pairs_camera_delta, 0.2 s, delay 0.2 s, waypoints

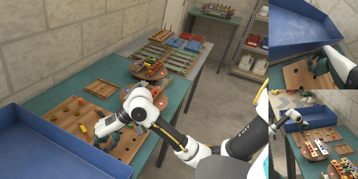R -101 205 702, -12 82 56, -97 2 -24, 11, tips 15 28 124, 15 66 126, 6 43 74, -10 41 66, -22 39 60. Base. Camera 598, 12 -82 -56

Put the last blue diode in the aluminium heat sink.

position x=-1 y=+8 z=+4 grip=+1 thumb thumb_x=+0 thumb_y=+0 thumb_z=+0 index index_x=+0 index_y=+0 index_z=+0 middle middle_x=+0 middle_y=+0 middle_z=+0 little little_x=+0 little_y=+0 little_z=+0 | base forward=+0 left=-1 turn_left=+0.0
